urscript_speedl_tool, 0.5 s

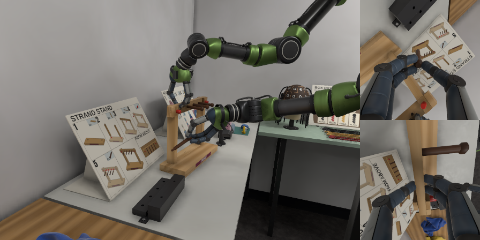R 2 174 925, 0 100 -1, 86 0 -50, 10, tips 0 -14 144, 12 13 146, -12 13 146. L 46 259 769, -78 62 10, -59 -66 -47, 6, tips 0 11 144, 12 -12 146, -12 -11 146. Base. Camera 442, 1 25 97, 100 -3 0

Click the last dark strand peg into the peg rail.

speedl(in_tool([0.000, 0.000, 0.001, 0.00, 0.00, 0.00]), a=5) # right
rq_move(255) # right
set_thumb([0.000, 0.000, 0.000]) # right
set_index([0.000, 0.000, 0.000]) # right
set_middle([0.000, -0.003, -0.002]) # right
speedl(in_tool([-0.153, -0.034, -0.102, -0.48, -0.94, 0.27]), a=5) # left
rq_move(255) # left
set_thumb([0.000, 0.000, 0.000]) # left
set_index([0.000, 0.000, 0.000]) # left
set_middle([0.000, 0.000, 0.000]) # left
set_base([0.000, 0.000, 0.000])
